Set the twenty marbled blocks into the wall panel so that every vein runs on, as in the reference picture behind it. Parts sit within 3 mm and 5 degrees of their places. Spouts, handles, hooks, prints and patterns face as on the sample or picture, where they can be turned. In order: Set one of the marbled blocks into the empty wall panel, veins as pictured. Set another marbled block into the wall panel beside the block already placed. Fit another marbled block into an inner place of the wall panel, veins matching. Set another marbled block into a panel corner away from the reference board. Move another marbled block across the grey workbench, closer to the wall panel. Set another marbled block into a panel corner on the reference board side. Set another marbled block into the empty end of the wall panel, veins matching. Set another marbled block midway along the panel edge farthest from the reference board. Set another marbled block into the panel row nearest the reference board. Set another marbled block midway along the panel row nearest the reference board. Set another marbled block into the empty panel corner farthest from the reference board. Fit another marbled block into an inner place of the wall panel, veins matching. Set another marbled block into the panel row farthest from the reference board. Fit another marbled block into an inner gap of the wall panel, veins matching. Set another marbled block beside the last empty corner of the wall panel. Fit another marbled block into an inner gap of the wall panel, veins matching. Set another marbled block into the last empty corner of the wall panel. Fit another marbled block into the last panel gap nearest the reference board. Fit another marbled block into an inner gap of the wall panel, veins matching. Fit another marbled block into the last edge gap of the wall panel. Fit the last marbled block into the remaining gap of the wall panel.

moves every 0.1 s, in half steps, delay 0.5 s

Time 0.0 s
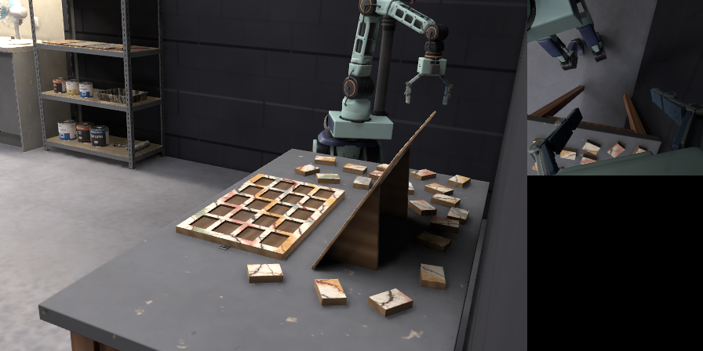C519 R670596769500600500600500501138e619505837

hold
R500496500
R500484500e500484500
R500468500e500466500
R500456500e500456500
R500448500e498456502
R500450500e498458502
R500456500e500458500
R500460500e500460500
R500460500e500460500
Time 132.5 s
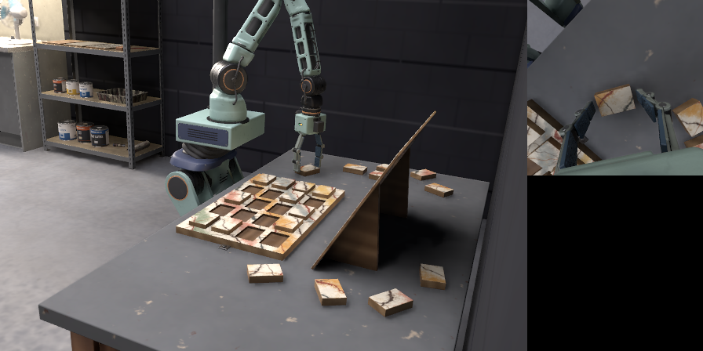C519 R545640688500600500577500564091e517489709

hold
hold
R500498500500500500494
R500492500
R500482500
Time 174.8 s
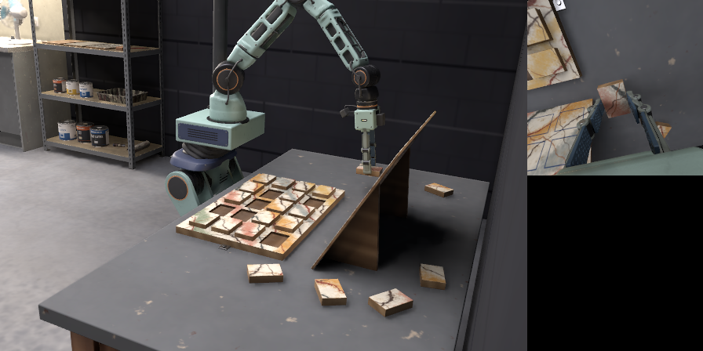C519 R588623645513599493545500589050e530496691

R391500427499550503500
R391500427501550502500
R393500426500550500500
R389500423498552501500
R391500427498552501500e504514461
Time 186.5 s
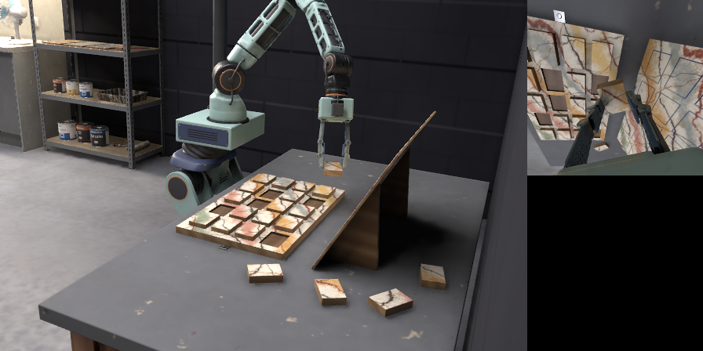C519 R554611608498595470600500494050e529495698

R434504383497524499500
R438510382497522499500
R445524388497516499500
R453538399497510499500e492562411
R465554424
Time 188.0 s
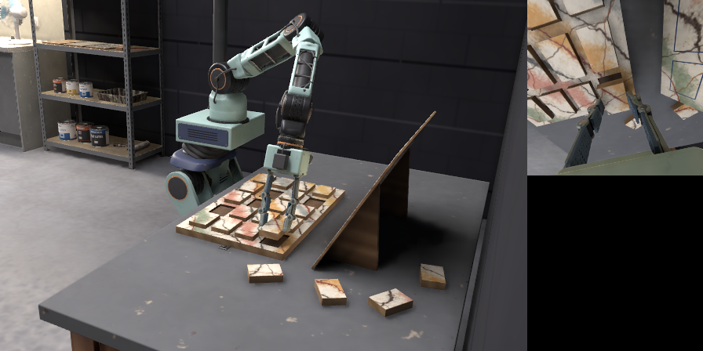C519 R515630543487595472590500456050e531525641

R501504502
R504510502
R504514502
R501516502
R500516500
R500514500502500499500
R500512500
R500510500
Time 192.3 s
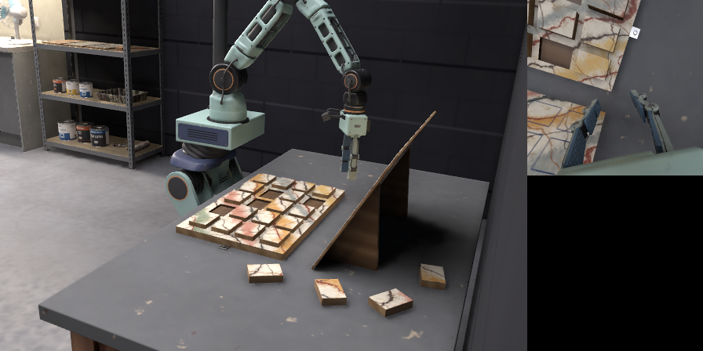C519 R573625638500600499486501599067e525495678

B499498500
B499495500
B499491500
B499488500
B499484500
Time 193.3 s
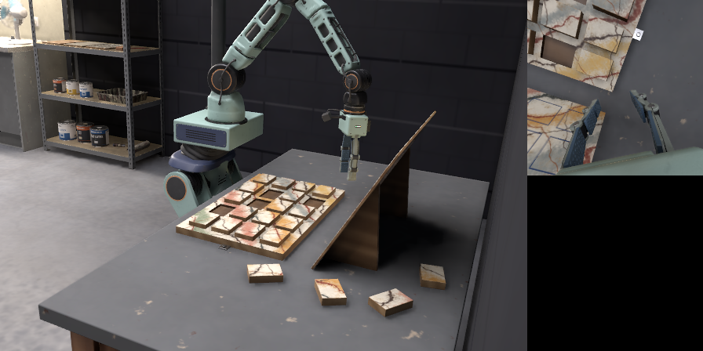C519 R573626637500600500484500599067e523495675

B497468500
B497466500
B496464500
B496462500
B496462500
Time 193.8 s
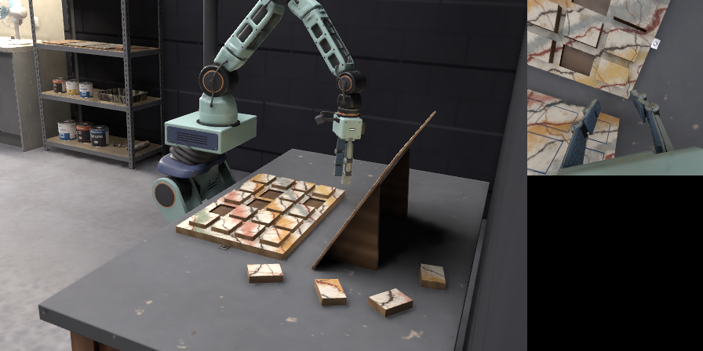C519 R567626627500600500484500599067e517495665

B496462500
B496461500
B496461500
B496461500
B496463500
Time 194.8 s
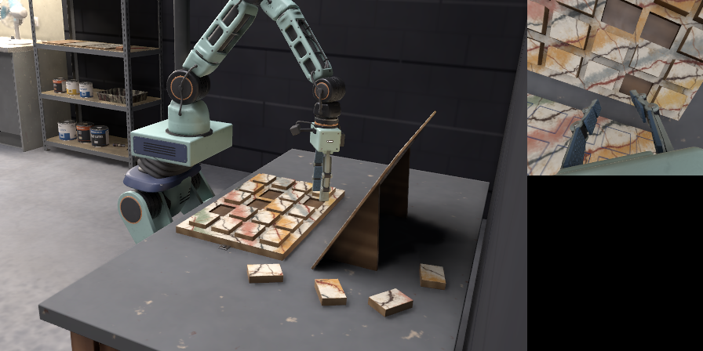C519 R546626592500600500484500599067e496495630

B497474500
B497477500
B498480500
B498483500
B499487500
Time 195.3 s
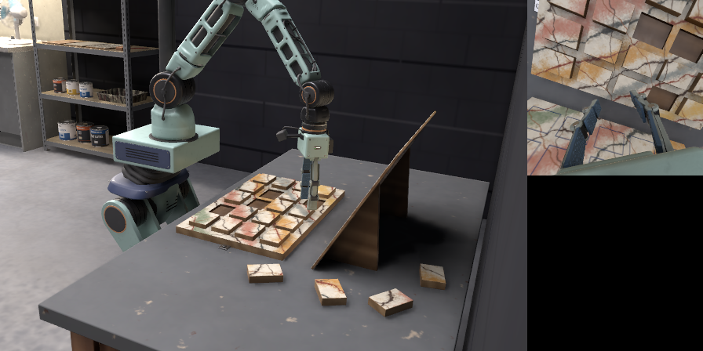C519 R536626574500600500484500599067e487495614

B499491500
B500494500
hold
B500497500
B500493499
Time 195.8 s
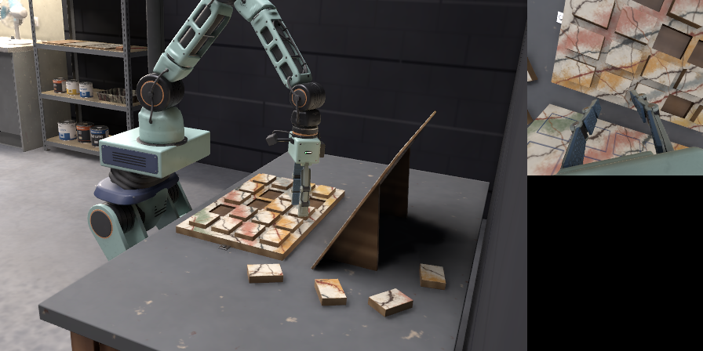C519 R530626565500600500484500599067e481495603

B501488499
B501483499
B502478499
B502473498
B502470498
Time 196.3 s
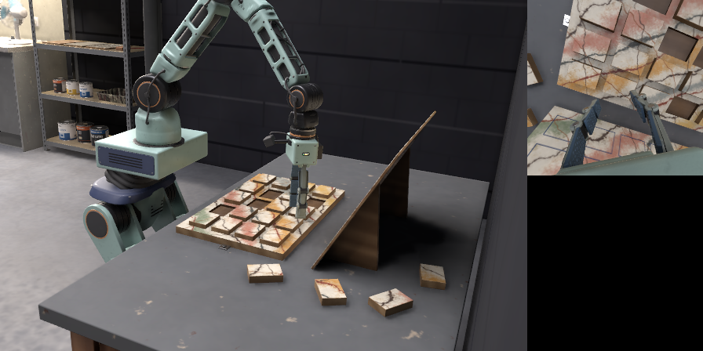C519 R528626561500600500484500599067e479495601

B502468498
B503466498
B503463498
B503463498
B503463497
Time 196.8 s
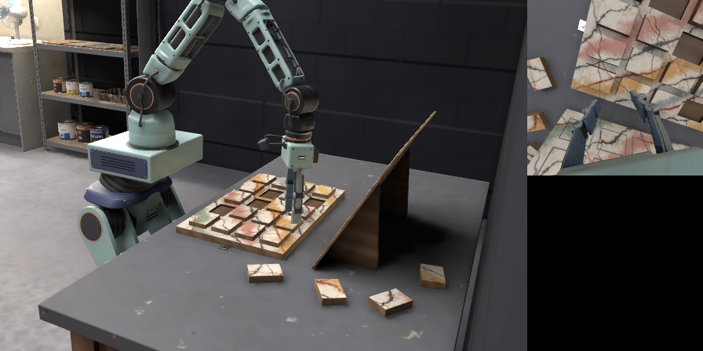C519 R524626551500600500485500599067e475495591

B503465497
B503466498
B502469498
B502471498
B502475498
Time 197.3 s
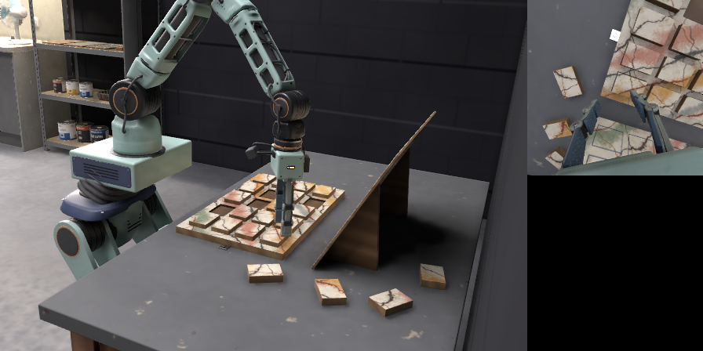C519 R517626533500600500485500599067e468495573

B502479499
B501484499
B501490499
B500495500
hold
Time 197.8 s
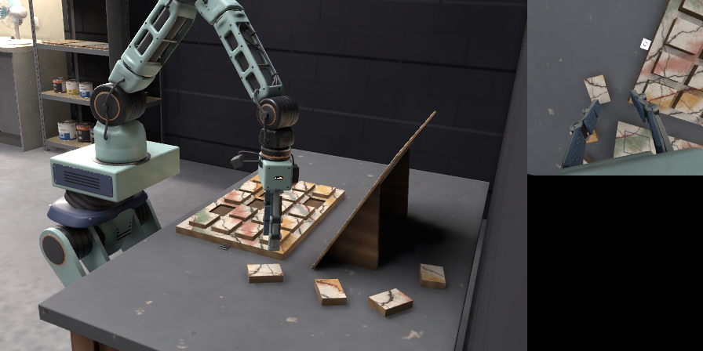C519 R510626515500600500486500599067e462495555

hold
hold
hold
R500502497
R500508493
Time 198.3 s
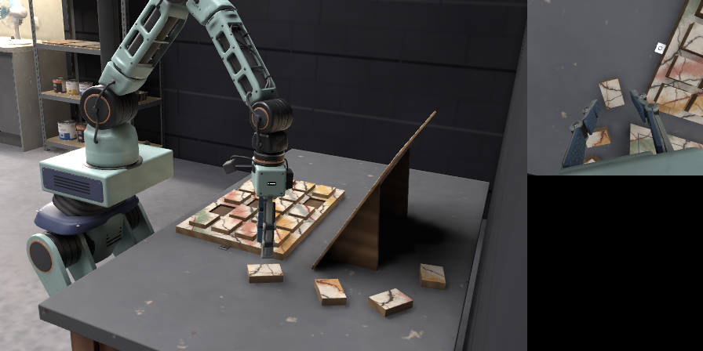C519 R507626507500600500487500599067e459495548

R502520489
R502528489500502500500
R501526492
R500520497
hold
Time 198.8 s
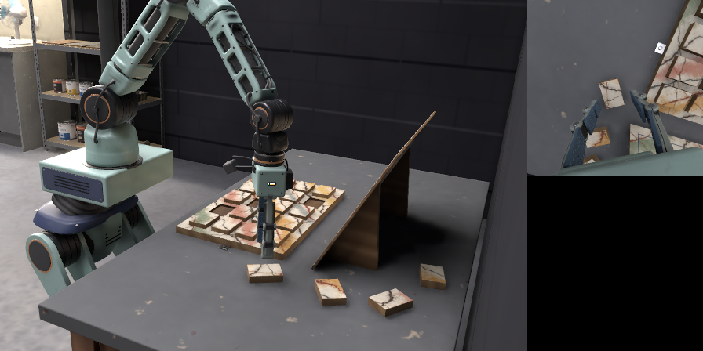C519 R507626507500600500487500599067e459495548

hold
hold
R500510500
R500520500
R501528502502500499500
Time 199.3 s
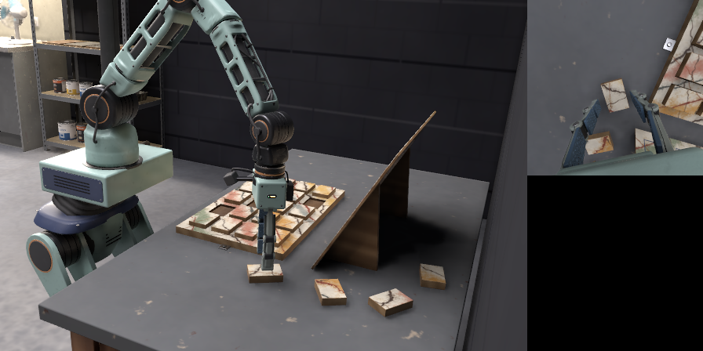C519 R507632505500600500487500599067e462498545

R501530502
R498526501
R500518500
R500508500
R500502500500500500478
hold
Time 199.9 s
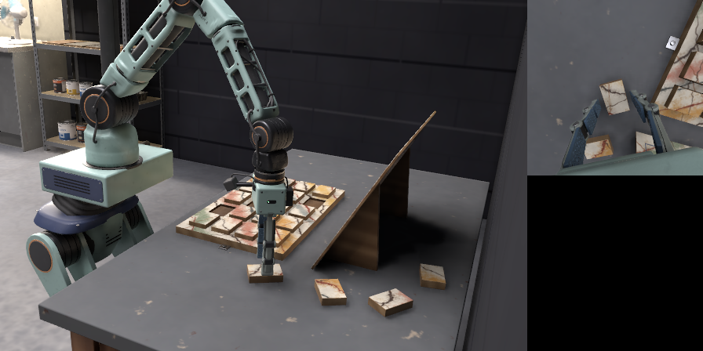C519 R507635505500600500488500599067e464500544

R500500500
hold
hold
hold
R500500500
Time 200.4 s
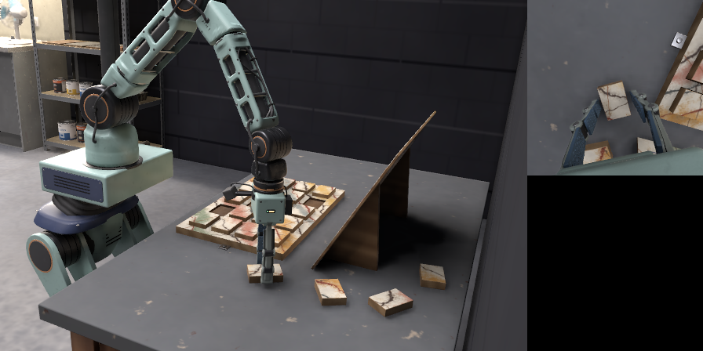C519 R507640505500600500487500599067e466502542

R500494500
R500484500
R500466500
R502454503500502500500
R507450517500510500500
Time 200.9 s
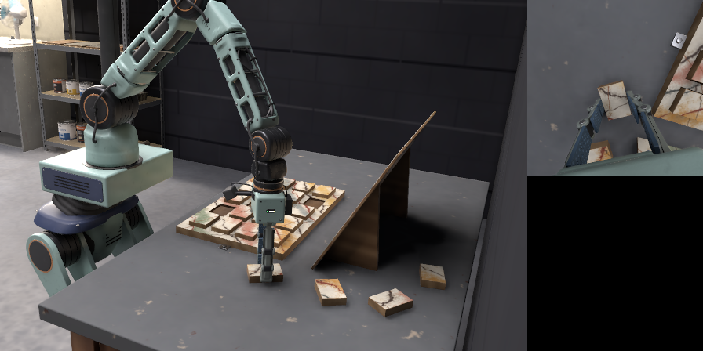C519 R507640505500600500488500599050e466502542

R516454535500522500500
R525464566498540501500
R536474590498556501500
R545486613500568500500
R546494622500576500500
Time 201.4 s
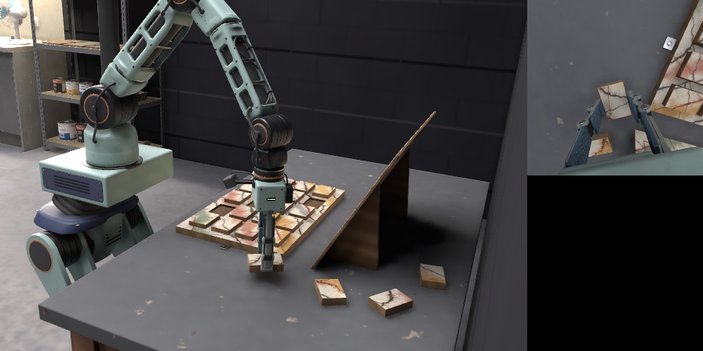C519 R507632506501600500489500599050e463499544

R547498626500580500500e516510590
R550500627500580500500e514514591
R550500627500578497500e512518588
R550500627500578497500e509522585
R550500627502580499500e508528583
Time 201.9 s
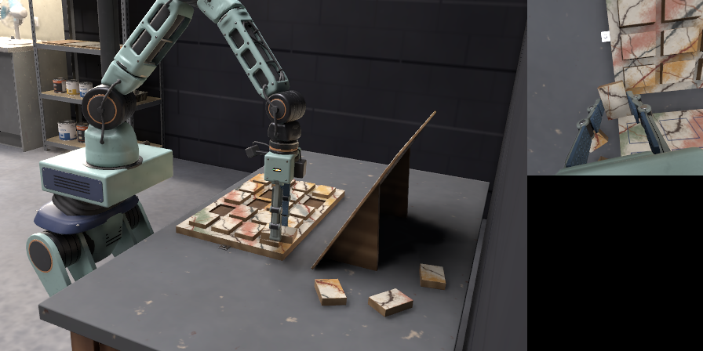C519 R516624529500600500536500593050e461494560

R549500625502580499500
R550502627500580497500
R549504625499578498500
R545510616500572500500
R540514602502564499500
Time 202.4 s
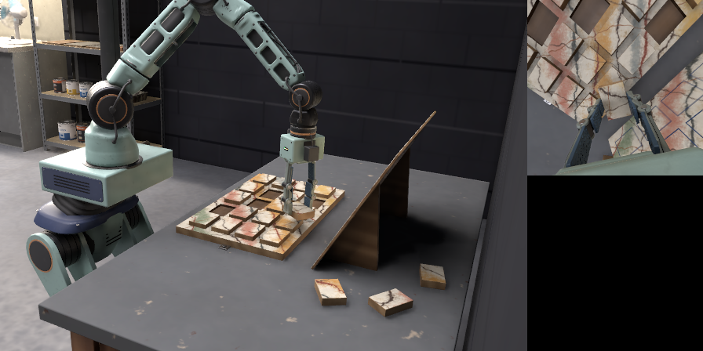C519 R529624563500600500589500545050e465499585

R530520575502548496500
R518522546500530497500
R508520521502516499500
R503516508
R500510500
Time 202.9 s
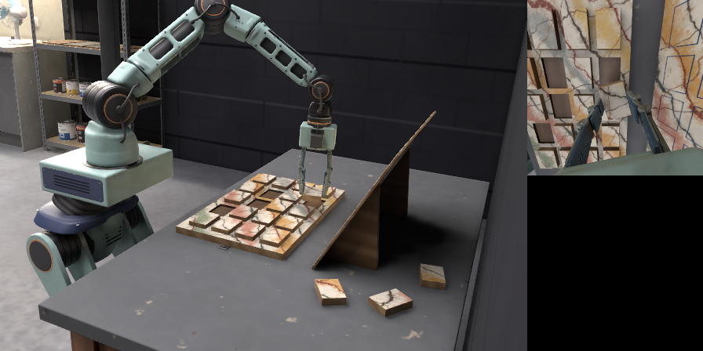C519 R541626596499600499597501476050e467511606

R500506497
hold
R500500500
hold
hold
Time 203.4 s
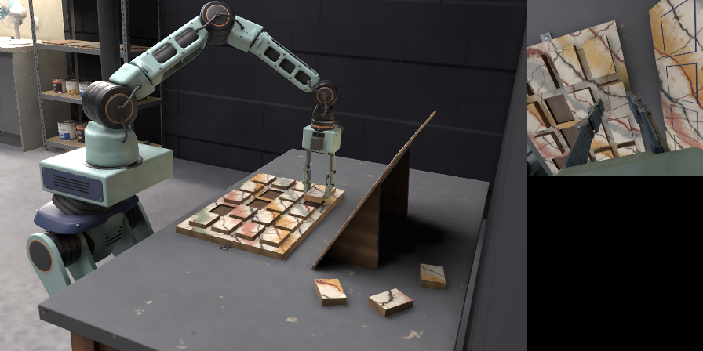C519 R545631605500600500590500457050e469518613

hold
R494504502
R489510505501502502500
R489512505
R494514505
R497514502
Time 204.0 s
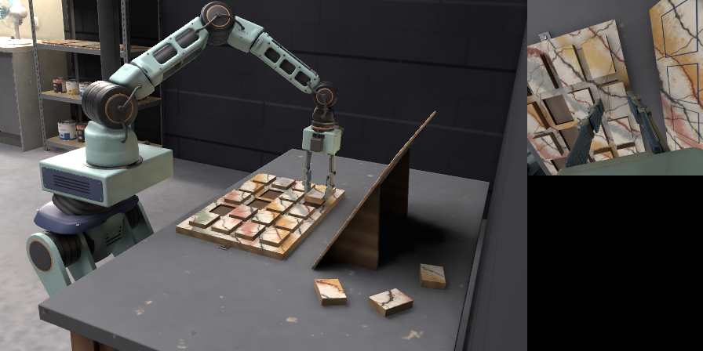C519 R545631605500600500590500457050e469518613

R498514501
R500512500502500499500
R500510500
R500508500
R500506500
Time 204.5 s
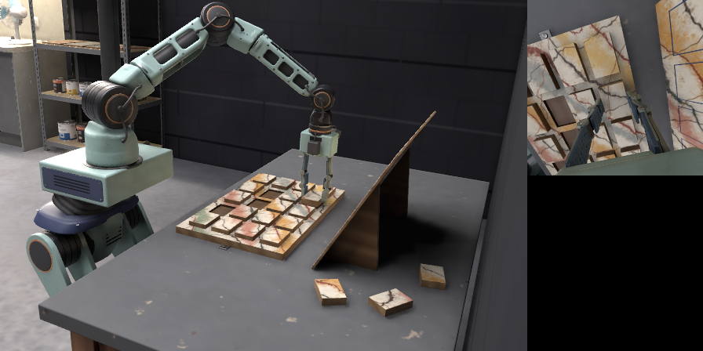C519 R543634606499600501590501456050e469519613

hold
hold
R500504500500500500510
R500502500500500500505
R500498500
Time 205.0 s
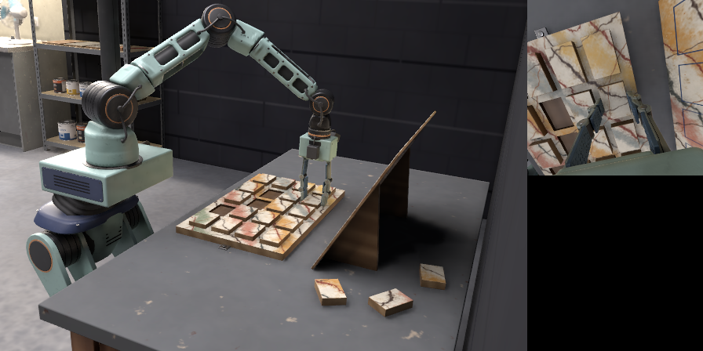C519 R543637606500600501590501456050e470520613

R500490500
R500472500
R499456498500498500536e486484501
R497452490500494500500
R492458476498486501500
R487466448501470502500
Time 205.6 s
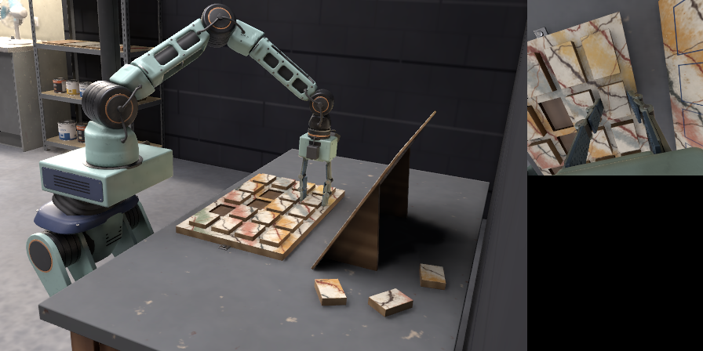C519 R543637606500600501590501456055e470520613

R480476421501454502500
R472488394500440500500
R468494380500430500500
R466498371501424502500
R468498370500424503500
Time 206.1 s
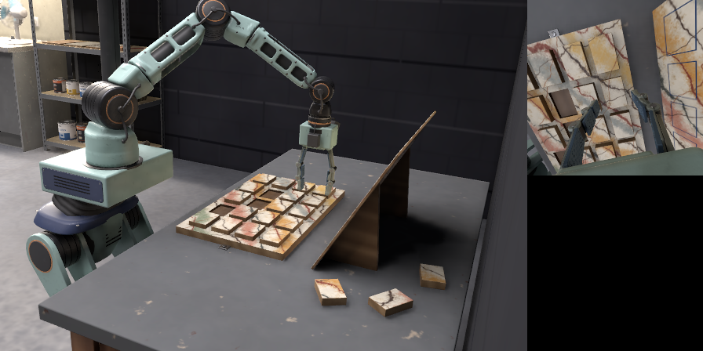C519 R542627604500600501592500461078e466514612

R470500371498424501500
R473500371500424500500e506486424
R475500370501424502500
R478500370498424501500
R481500368498424501500
